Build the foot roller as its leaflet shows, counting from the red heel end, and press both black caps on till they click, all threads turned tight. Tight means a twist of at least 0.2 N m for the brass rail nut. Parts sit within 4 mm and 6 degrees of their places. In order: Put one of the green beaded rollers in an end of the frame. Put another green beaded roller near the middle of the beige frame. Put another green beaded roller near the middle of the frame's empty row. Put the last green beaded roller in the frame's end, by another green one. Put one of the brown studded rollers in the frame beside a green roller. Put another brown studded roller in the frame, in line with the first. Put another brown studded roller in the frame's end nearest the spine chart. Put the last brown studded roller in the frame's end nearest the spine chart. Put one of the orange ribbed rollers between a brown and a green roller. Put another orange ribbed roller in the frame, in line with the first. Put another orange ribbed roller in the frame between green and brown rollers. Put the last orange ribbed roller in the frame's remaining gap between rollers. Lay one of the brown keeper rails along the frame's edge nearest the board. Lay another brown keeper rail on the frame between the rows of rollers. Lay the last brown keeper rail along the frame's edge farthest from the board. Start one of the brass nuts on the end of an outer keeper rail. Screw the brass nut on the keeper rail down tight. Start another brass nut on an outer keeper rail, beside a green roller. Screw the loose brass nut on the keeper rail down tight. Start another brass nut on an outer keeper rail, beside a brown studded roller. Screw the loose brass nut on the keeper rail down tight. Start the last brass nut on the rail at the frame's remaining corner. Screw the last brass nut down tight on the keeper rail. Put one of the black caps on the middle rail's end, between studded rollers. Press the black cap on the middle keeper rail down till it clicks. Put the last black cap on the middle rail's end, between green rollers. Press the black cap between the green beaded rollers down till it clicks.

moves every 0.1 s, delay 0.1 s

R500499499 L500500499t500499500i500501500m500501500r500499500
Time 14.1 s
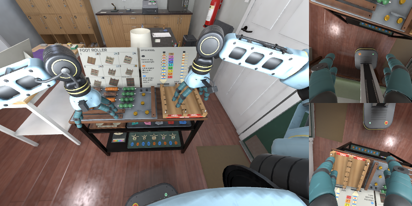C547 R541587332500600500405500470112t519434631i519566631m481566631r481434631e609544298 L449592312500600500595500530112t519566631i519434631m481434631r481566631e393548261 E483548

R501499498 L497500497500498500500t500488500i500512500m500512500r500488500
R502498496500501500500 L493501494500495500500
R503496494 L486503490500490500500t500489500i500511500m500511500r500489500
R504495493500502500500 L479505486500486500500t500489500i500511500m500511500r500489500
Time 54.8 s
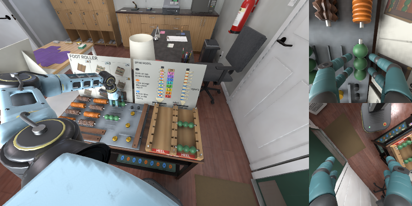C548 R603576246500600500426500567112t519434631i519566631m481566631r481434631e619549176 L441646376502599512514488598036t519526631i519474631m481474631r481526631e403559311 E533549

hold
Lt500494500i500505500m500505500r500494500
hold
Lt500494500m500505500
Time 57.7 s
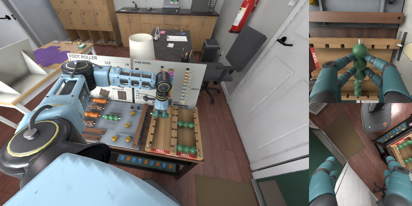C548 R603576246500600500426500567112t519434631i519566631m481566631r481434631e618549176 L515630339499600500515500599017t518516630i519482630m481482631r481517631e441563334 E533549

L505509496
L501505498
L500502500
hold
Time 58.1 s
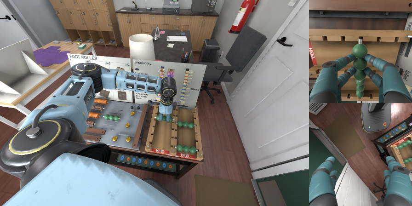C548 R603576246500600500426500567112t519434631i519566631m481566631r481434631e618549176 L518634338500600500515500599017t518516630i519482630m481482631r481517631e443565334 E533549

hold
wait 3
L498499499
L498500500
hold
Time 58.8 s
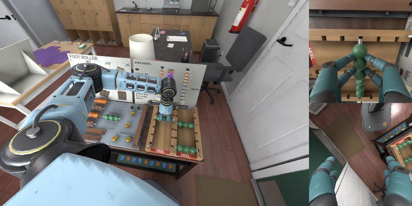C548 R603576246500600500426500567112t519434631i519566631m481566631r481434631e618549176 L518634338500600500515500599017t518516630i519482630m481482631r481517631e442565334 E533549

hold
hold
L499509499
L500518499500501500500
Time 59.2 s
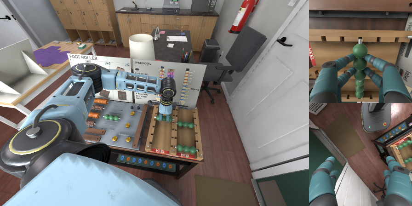C548 R603576246500600500426500567112t519434631i519566631m481566631r481434631e618549176 L517636338500600500515500599017t518516630i519482630m481482631r481517631e442565334 E533549

L500522499
L500519500
L499512500
L499506499
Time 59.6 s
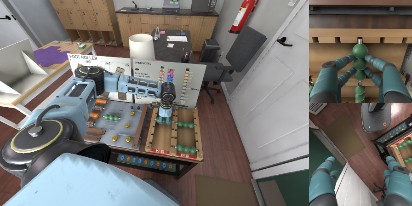C548 R603576246500600500426500567112t519434631i519566631m481566631r481434631e618549176 L518642338500600500516500599017t518516630i519482630m481482631r481517631e443568334 E533549

L499502499
hold
Lt501491497i499515494m499516494r499484494
Li499515494m499516494r499484494
Li499515494m499516494r499484494
Li499515494m499516494r499484494
Lt500495498i499508497m499508497r499492497
Lt499500500i500501500m500500499r500499500
Lt500502500i500498500m500498500r500502500
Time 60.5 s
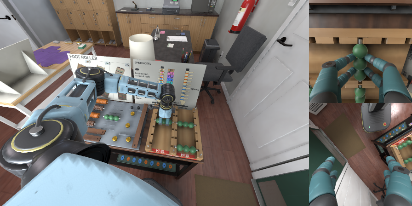C548 R603576246500600500426500567112t519434631i519566631m481566631r481434631e618549176 L518642338500600500516500599019t518516631i519481630m481481631r481517631e443568334 E533549

Lt500504500i500496500m500496500r500504500
L499494499t501509500i500492500m500493500r500508500
L499483500t501509500i500491500m500492500r500509500
L493471501t500506500i500496500m500496500r500506500
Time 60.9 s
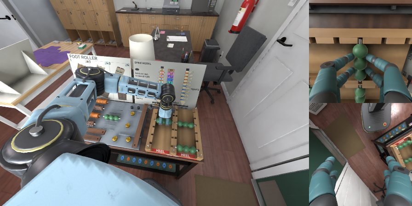C548 R603576246500600500426500567112t519434631i519566631m481566631r481434631e618549176 L518640338500600500516500599034t519524631i519474631m481475631r481524631e443568334 E533549

L481463502t500502500r500502500
L464466503
L448478505
L436490506
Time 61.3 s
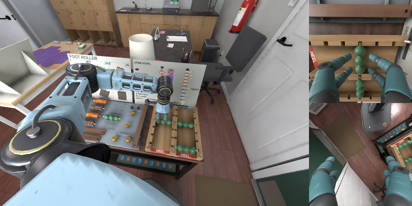C548 R603576246500600500426500567112t519434631i519566631m481566631r481434631e618549176 L510630339500600501516499599037t518526631i519473631m481473631r481526631e432563331 E533549

L430497507
L429500507
L428500507
L428500507
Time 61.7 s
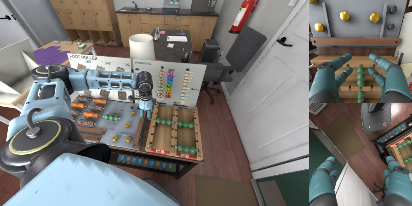C548 R603576246500600500426500567112t519434631i519566631m481566631r481434631e619549176 L488629342501600501516499599037t518526631i519473631m481473631r481526631e412560320 E533549

L428500507
L428500507
L428500507e467490453
L429500506e472493454
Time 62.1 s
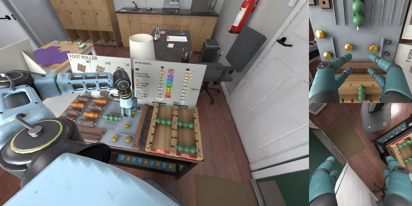C548 R603576246500600500426500567112t519434631i519566631m481566631r481434631e619549176 L461629345501600500516500599037t518526631i519473631m481473631r481526631e398556304 E533549

L430500506500499501500e478495456
L437506505
L449517504
L466522503
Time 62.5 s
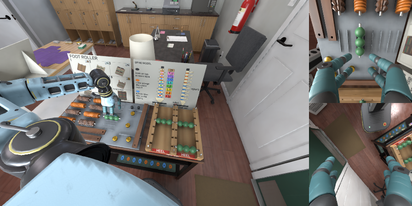C548 R603576246500600500426500567112t519434631i519566631m481566631r481434631e619549177 L440631347501600500516500599037t518526631i519473631m481473631r481526631e392554291 E533549

L481521501
L492514500
L497508500
hold
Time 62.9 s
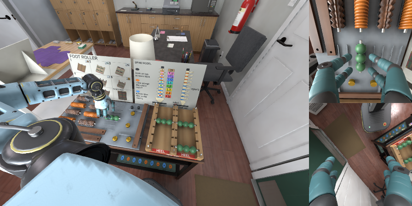C548 R603576246500600500426500567112t519434631i519566631m481566631r481434631e619549177 L435637347500600500516500599037t518526631i519473631m481473631r481526631e392554290 E533549

L500501499
hold
hold
hold
hold
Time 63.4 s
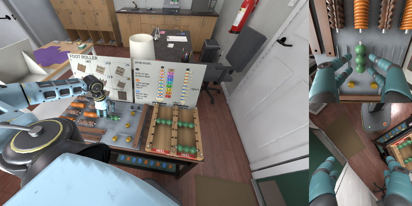C548 R603576246500600500426500567112t519434631i519566631m481566631r481434631e619549177 L435637347500600500515500599037t518526631i519473631m481473631r481526631e392554290 E533549

hold
hold
L500499499
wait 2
L504511499
L507521498500501500500
L506525498
L504521499
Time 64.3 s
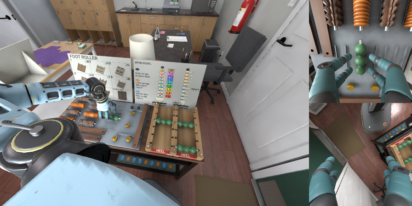C548 R603576246500600500426500567112t519434631i519566631m481566631r481434631e619549177 L437644347500600500516500599037t518526631i519473631m481473631r481526631e393555294 E533549

L501513499
L500506499
L500502499
hold
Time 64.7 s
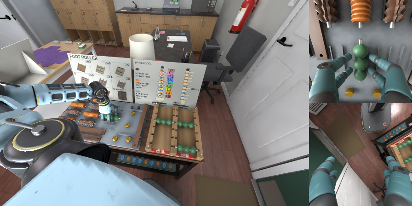C548 R603576246500600500426500567112t519434631i519566631m481566631r481434631e619549177 L437646347500600500516500599037t518526631i519473631m481473631r481526631e394555295 E533549

hold
hold
Lt500496500i500504500m500504500r500495500
hold
Lt500496500i500504500m500504500r500495500
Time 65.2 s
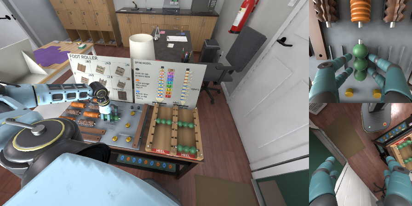C548 R603576246500600500426500567112t519434631i519566631m481566631r481434631e619549177 L437646347500600500516500599032t518524631i519476631m481476631r481523631e394555295 E533549

Lt500496500i500504500m500504500r500495500
L500499499500499500500t500496500i500504500m500504500r500495500
Lt500496500i500504500m500504500r500495500
Lt500496501i500504501m500504501r500495500
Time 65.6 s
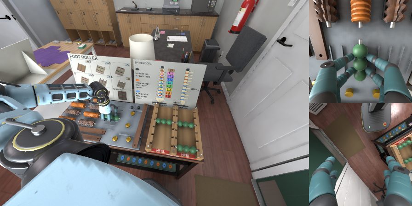C548 R603576246500600500426500567112t519434631i519566631m481566631r481434631e619549177 L437646347500600500516500599023t518519631i519480631m481479631r481518631e394555295 E533549

L499498499t500501500i500501500m500499500r500500499
L499489499t500497498i500505498m500506498r500493497
L500477499500501500500t500493497i500511496m500512496r500487495
L505462497m500512496r500488496e494499486
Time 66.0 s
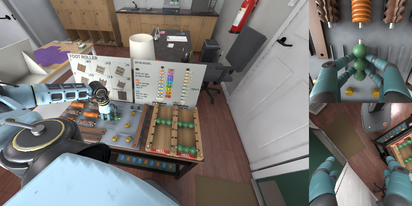C548 R603576246500600500426500567112t519434631i519566631m481566631r481434631e619549176 L437643347500600500516500599020t518518630i519481631m481480631r481517631e393554294 E533549

L513453494i500511496m500512496r500488496
L529458487t500493498i500512496m500513496r500487496
L544471481500500500500t500492498i500514495m500515495r500486495
L556485477t500491497m500516494r500485494
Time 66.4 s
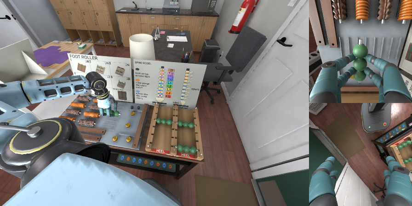C548 R603576246500600500426500567112t519434631i519566631m481566631r481434631e619549177 L447629343500600501516499599019t518517630i519482630m481481631r481516631e393554292 E533549

L561494475
L562498474i500514495
L563499474
L562499473
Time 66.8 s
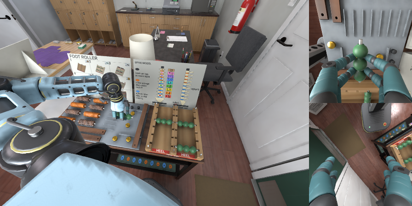C548 R603576246500600500426500567112t519434631i519566631m481566631r481434631e619549177 L466628336499600500516500599019t518517630i519482630m481481631r481516631e398556304 E533549

L562499472
L561499469e541508546
L559499466e547508543
L555499463
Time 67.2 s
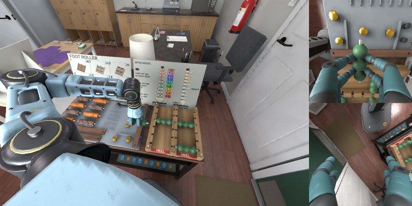C548 R603576246500600500426500567112t519434631i519566631m481566631r481434631e619549176 L487628326499600500516500599019t518517630i519482630m481481631r481516631e412560319 E533549

L552499459
L550499455
L546501454
L539506459
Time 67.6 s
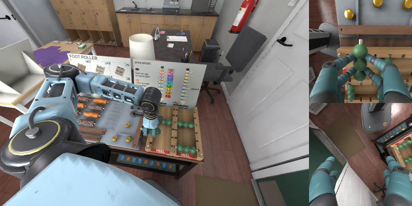C548 R603576246500600500426500567112t519434631i519566631m481566631r481434631e618549176 L506629310499600501516500599019t518517630i519482630m481481631r481516631e431563331 E533549

L530511467
L518514479
L509513489
L502509495
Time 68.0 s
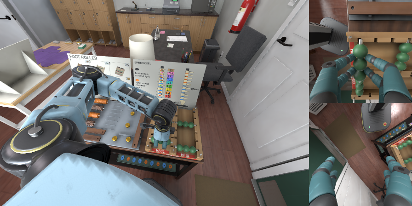C548 R603576246500600500426500567112t519434631i519566631m481566631r481434631e618549176 L512632303499600500516500599019t518517630i519482630m481481631r481516631e442568334 E533549

L500505498
hold
hold
L499500500
hold
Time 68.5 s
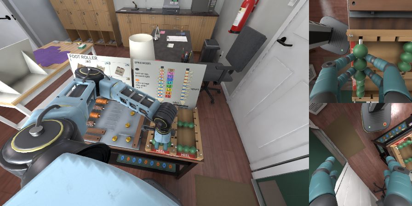C548 R603576246500600500426500567112t519434631i519566631m481566631r481434631e618549176 L512634303500600500516500599019t518517630i519482630m481481631r481516631e443568334 E533549

hold
hold
hold
L499500500
hold
L498500500
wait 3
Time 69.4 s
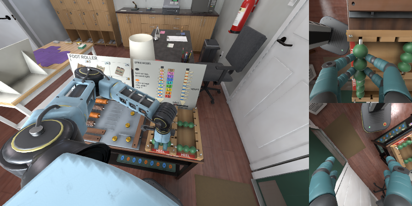C548 R603576246500600500426500567112t519434631i519566631m481566631r481434631e618549176 L512634303500600500516500599019t518517630i519482630m481481631r481516631e442568334 E533549

L500506500500499500500
L500512500500498500500
L500517500
L499518499e503505499
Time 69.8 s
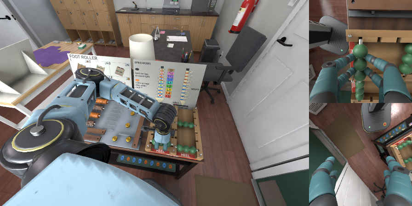C548 R603576246500600500426500567112t519434631i519566631m481566631r481434631e618549176 L512637303500600500515500599019t518517630i519482630m481481631r481516631e443570333 E533549

L499515500
L499512499
hold
L499504499i499514495m499516494r499486495
